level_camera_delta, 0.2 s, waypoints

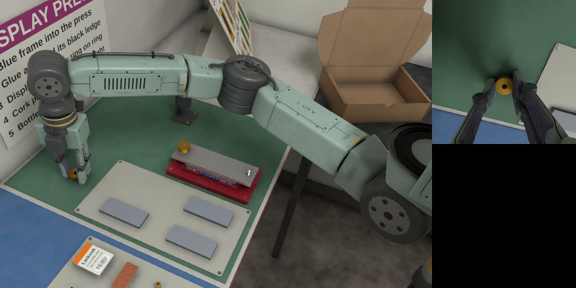R -268 642 567, 0 100 0, 99 0 -12, 28. Base. Camera 661, 4 69 72, 100 -6 0

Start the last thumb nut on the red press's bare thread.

R500500500500500500494 B500500500
